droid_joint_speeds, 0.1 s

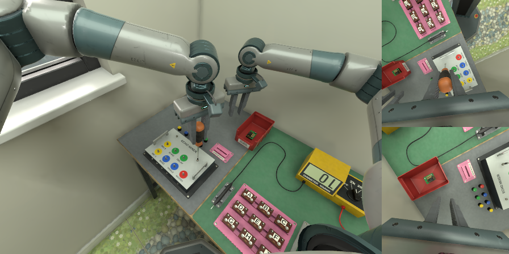R joints 84 51 -87 102 -94 89 -128, 605 -312 123, 0 0 -100, 1 100 0, 30. L joints 106 2 -102 107 -78 74 -62, 456 -111 191, 0 -1 -100, -28 96 -1, 29. Torso joints 706. Base. Head -12 49. Camera 133 -19 628, 64 -13 -76, -21 -98 0

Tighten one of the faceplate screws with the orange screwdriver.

[0.00, 0.00, 0.00, 0.00, 0.00, 0.00, 0.00, 0.77, 0.16, -0.03, -0.17, 0.03, 0.11, -0.21, 2.06, 1.00, -0.001, 0.000, 0.000, 0.00, 0.00, 0.00]
